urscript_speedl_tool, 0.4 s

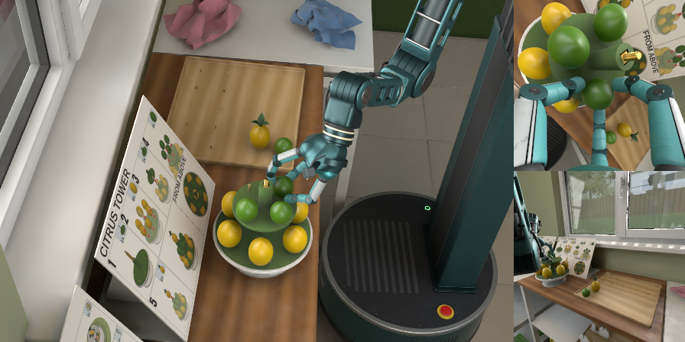R 97 1137 1008, -61 79 1, -38 -30 87, 43, tips 0 -30 151, 24 14 151, -28 16 151. Base. Camera 1320, 3 74 68, 100 -4 0

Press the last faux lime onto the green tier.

speedl(in_tool([0.007, 0.005, -0.013, 0.00, 0.00, -0.02]), a=5)
rq_move(156)
set_thumb([0.000, -0.009, 0.001])
set_index([0.009, 0.004, 0.001])
set_middle([-0.007, 0.003, 0.001])
set_base([0.000, 0.000, 0.000])
